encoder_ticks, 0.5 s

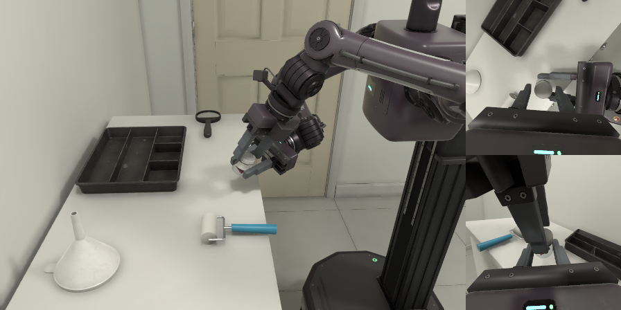R joints 64 1 -95 93 32 -53 -146, 526 258 73, 82 56 -10, 56 -76 32, 36. L joints 143 66 -124 119 -68 9 -96, 511 261 110, 46 -16 -87, -78 -54 -31, 49. Torso joints 673. Camera 575 1001 530, -3 -87 -50, -100 4 0
2781,2061,963,3108,2417,1443,390,36,3675,2802,633,3400,1270,2150,955,49,673

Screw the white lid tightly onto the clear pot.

2781,2062,963,3108,2417,1443,390,27,3654,3014,634,3446,1404,2149,819,49,673
